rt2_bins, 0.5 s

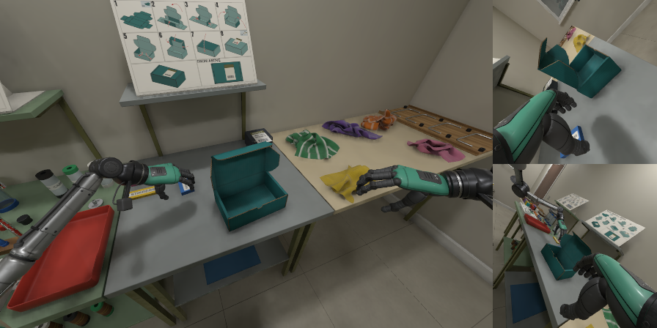R 429 -308 187, 16 46 -88, 26 84 48, 70, tips 15 4 124, 21 89 125, 4 89 125, -13 90 122, -27 92 108. L 489 264 106, 27 -1 -96, -49 86 -14, 71, tips 15 -4 125, 21 -90 126, 4 -90 125, -13 -91 122, -28 -92 108. Base. Head 4 38. Camera 102 7 560, 77 6 -64, 7 -100 0

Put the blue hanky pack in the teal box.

0 128 128 128 128 128 128 68 128 128 128 128 128 128 128 128 128 128 128 128 128 128 128 208 154 100 116 125 123 66 128 128 128 128 128 128 128 128 128 128 128 128 128 128 128 128 128 128 128 128
